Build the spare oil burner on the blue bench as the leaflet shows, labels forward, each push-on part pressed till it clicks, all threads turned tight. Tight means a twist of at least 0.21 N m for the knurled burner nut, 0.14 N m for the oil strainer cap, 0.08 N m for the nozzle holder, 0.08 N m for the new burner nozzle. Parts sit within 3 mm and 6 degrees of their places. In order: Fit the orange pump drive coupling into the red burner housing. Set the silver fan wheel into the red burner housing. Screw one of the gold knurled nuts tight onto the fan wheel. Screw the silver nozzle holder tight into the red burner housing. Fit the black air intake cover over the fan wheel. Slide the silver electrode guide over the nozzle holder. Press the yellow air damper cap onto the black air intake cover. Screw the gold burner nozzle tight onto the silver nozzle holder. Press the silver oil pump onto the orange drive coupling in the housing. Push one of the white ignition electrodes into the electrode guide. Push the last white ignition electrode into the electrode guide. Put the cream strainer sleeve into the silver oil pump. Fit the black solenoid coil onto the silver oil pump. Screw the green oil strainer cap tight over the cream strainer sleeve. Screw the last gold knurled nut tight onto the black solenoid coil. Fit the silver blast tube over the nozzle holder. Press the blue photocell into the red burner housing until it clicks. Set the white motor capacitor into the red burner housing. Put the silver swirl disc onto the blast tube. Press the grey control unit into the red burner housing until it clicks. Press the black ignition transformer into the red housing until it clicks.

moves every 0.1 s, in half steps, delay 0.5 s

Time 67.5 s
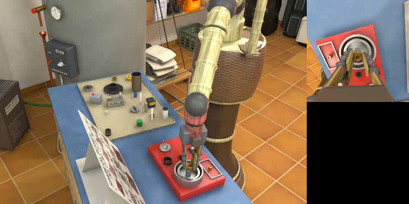C534 R541718467500600499401500488025e569591553

R505498504498616499500
R505498504498616499500
R505498504498616499500
R505498504498616499500
R505498504498616499500
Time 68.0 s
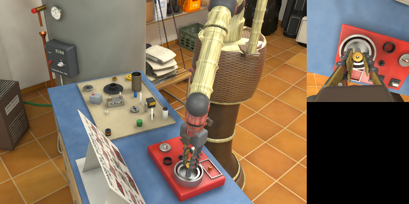C534 R541718467499600499438500579025e569590553

R503498503498616499500
R503498503498616499500
R503498503498616499500
R503498503498616499500
R504498502500608500500
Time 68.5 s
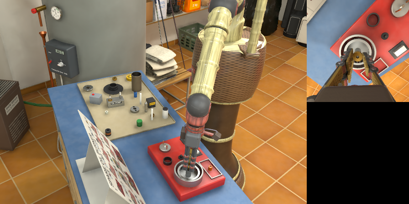C534 R541718467498600501535500594025e570591552

R504498502500570500500
R503498503500530500500
hold
hold
R503498503500498500510
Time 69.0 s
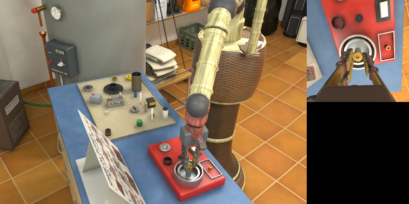C534 R541718467499600501598500519025e569592552

hold
Re498512490
hold
hold
hold
R503494503500492500500
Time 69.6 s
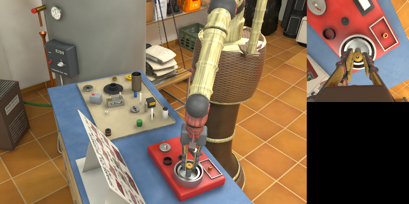C534 R541718467500600502599500487025e569592552

R503494503500454500500
R501494503500412500500
R500494504499388502500
R500494504499382502500
R503494503500382500500
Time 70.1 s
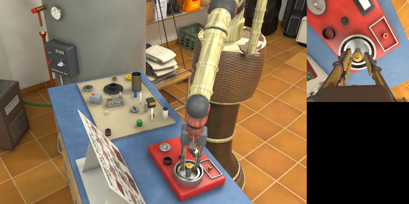C534 R541719467500600502599500488035e569592551

R503494503500382500500
R500496504500382500500
R500496504500382500500
R500496504500382500500
R503496503500382500500
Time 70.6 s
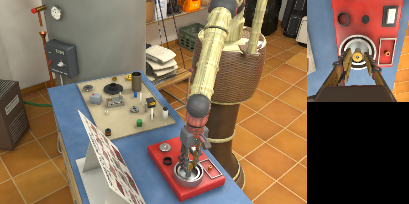C534 R541719467498600501583501556035e570591552

R501496503500382500500
R501496503500382500500
R500496504499384502500
R501496503499384502500
R501496503500382500500
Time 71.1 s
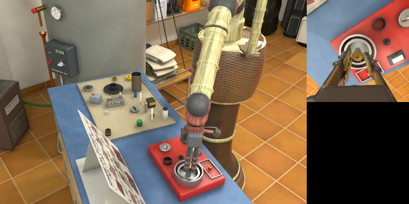C534 R541718467499600500493500600035e570590552

R502494501500382500500
R501494503500382500500
R501496503499382502500
R501496503499382502500
R503496503500382500500
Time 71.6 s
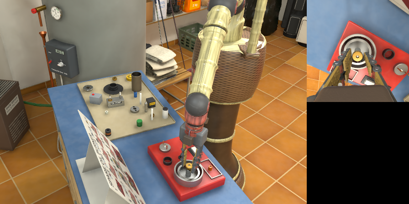C534 R541719467499600498411500546035e569589552

R503496503500382500500
R501496503499382502500
R504496502499382502500
R504494502500382500500
R503496503500382500500
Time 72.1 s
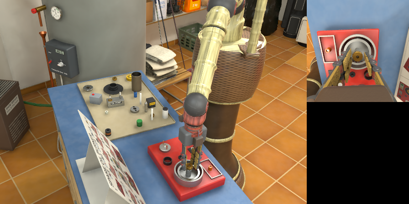C534 R541718467501600499416500446035e569590552

R503496503500384500500
R503496503499384502500
R503494503499390502500
R503494503500428500500
R503494503500470500500
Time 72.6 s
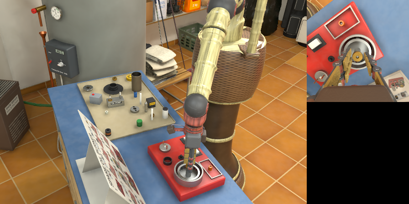C534 R541718467501600501504501400035e569592552

hold
R503496503498500499488
hold
hold
hold
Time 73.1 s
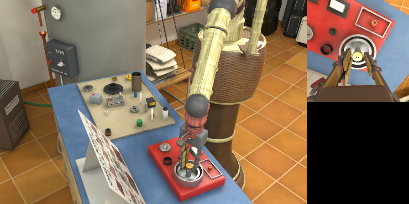C534 R541718467500600502582501442035e569592552

hold
hold
hold
hold
R504496502500508500495
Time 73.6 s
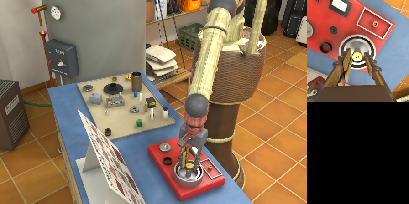C534 R541718467501600501583500444035e569592552

R504496502500546500500
R504496502500588500500
R503496503500614500500
R503496503498620499500
R503496503498620499500
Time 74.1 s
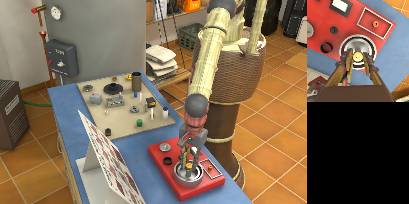C534 R541718467501600501583500444026e569592552

R504496502500618500500
R502496501498618499500
R501496503498618499500
R501496503498620499500
R501496503498620499500
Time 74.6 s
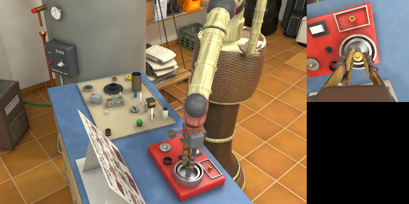C534 R541718467501600501516500401025e569592552

R501496503498618499500
R501496503498618499500
R501496503498618499500
R501496503498618499500
R501496503498618499500
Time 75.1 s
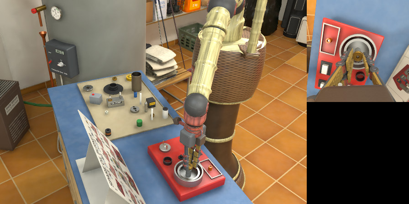C534 R541719467501600499423500436025e569591552

R500496504498618499500
R502496505498618499500
R502496505498618499500
R502496505500618500500
R502496505500618500500
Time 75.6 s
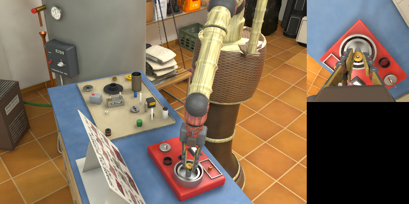C534 R541719467500600499406500534025e569590552

R502496505498618499500
R502496505498618499500
R502496505498618499500
R504496506500618500500
R504496506500618500500
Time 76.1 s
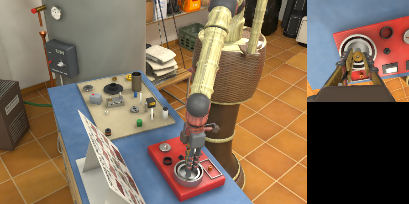C534 R541719467498600500482500598025e570590552

R505496504500618500500
R505496504500618500500
R505496504500610500500
R505496504500572500500
hold
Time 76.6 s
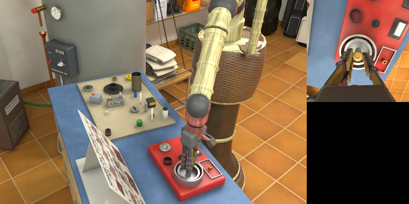C534 R541719467499600501576501566025e570591552

hold
hold
R505496504500500500510
hold
hold
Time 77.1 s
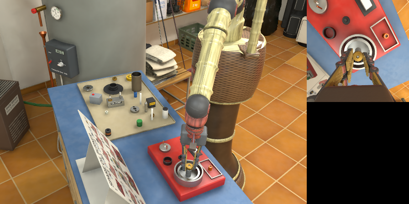C534 R541719467499600502599501488025e569592552

hold
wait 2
R500496504500474500500
R500494504500430500500
R500494504500396500500
R503494503500384500500
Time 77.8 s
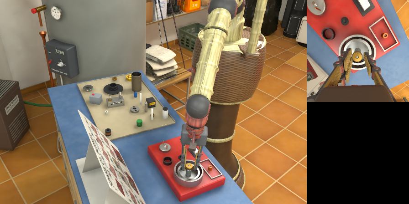C534 R541719467499600502599501487036e570592552

R502496505500382500500
R503496503500382500500
R500496504500382500500
R501496503500382500500
R500496504500382500500
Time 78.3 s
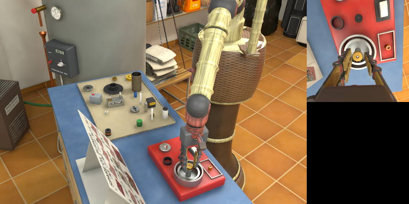C534 R541719467499600501593500538035e570592552

R501496503499382502500
R501496503499382502500
R501494503500382500500
R501494503500384500500
R499496502500384500500
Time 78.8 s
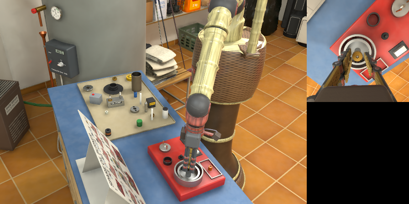C534 R541719467499600500514500599035e570591552

R501496503500382500500
R501496503500382500500
R502494501499382502500
R501494503499382502500
R503496503500382500500
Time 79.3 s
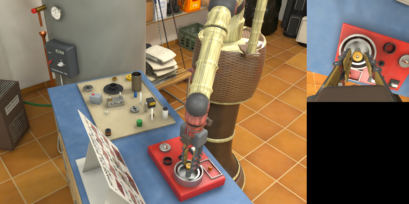C534 R541719467499600499422500563035e569590552

R503496503500382500500
R503496503500382500500
R503496503499382502500
R503496503499382502500
R504496502500382500500
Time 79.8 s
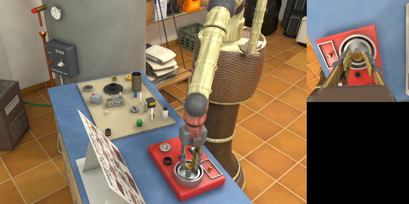C534 R541719467501600499406500465035e569590552

R504496502500384500500
R503496503500384500500
R503494503499382502500
R503494503499382502500
R503496503500406500500
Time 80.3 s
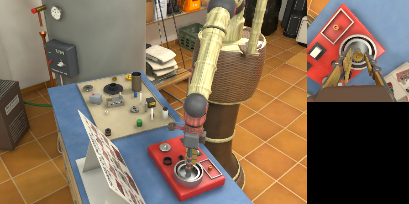C534 R541719467501600500483500401035e569591552

R503496503500452500500
R501496503500486500500
hold
R502496505498500499488
hold
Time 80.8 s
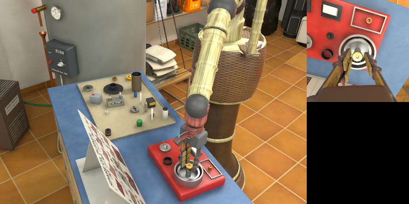C534 R541719467500600501575501434035e569592552

hold
hold
hold
R502496501500500500495
hold
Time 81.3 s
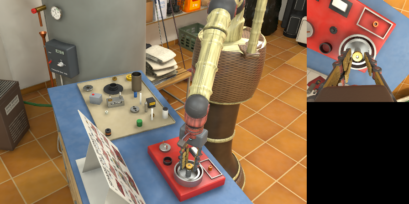C534 R541719467501600501583500445035e569592552

hold
R502496501500526500500
R502496501500570500500
R502496501500604500500
R501496503499616502500
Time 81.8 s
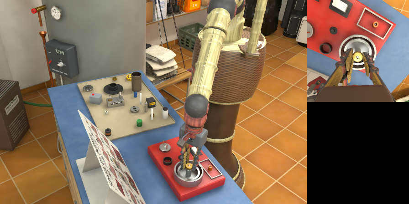C534 R541719467501600501583500444026e569592552

R501496503499618502500
R501496503500618500500
R501496503500618500500
R500496504500618500500
R500496504500618500500
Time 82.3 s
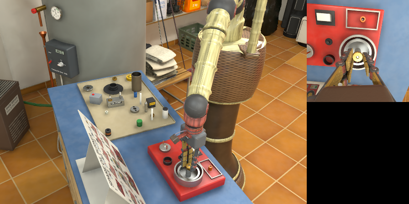C534 R541719467502600501546500411026e569593552

R500496504498618499500
R500496504498618499500
R500496504500618500500
R502496505501618498500
R502496505500618500500
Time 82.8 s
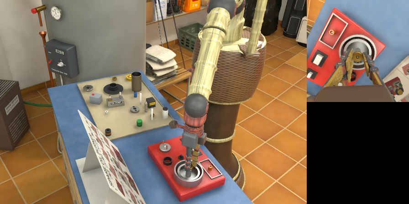C534 R541719467501600500446500416026e569592552

R502496505500618500500
R502496505500618500500
R504496506498618499500
R504496506498618499500
R504496506499618497500
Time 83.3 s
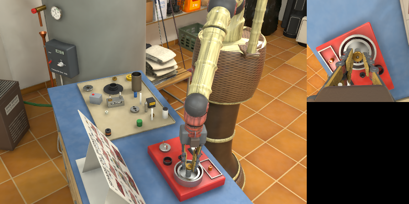C534 R541719467500600498400500503026e569591552

R505496504501618498500
R505496504501618498500
R505496504500618500500
R505496504500618500500
R505496504500618500500
